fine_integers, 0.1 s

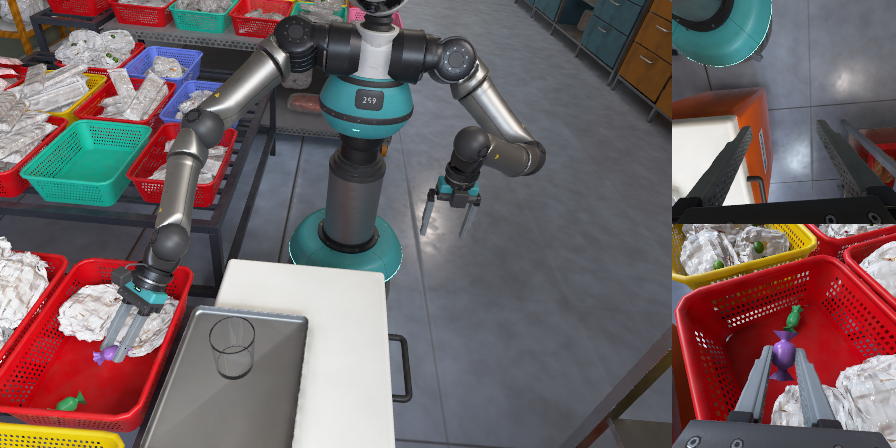R 589 -450 87, 60 -37 -70, -52 -85 0, 27. L 278 196 196, 0 0 -100, -1 100 0, 80. Camera 1062 -79 831, -77 3 -63, -4 100 9
58864,-44990,8726,26187,-7360,10879,2654,27844,19641,19616,-112,31376,-48,8000

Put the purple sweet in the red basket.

58961,-44983,7545,26186,-7338,10878,1668,27840,19647,19614,-113,31379,-53,8000
